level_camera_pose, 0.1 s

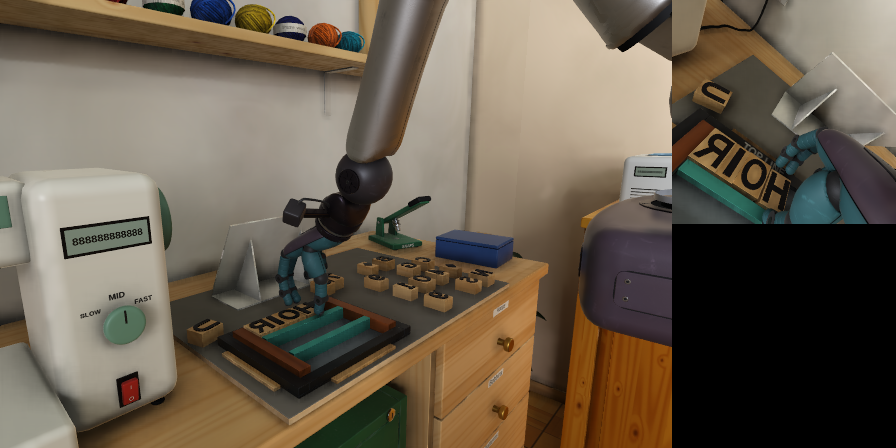R -54 254 622, 0 100 2, -72 -1 70, 47, tips 14 15 125, 24 76 125, 6 76 126, -10 43 56, -22 42 51. Base. Camera 1062, 0 20 98, 100 1 0
R486564406500600502428499570047t500500500i500500500m500500500r500500500l500500500 B500500500

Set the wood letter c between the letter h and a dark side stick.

R486564406500600502428499570045t501502500m500501500r500499504l501498505
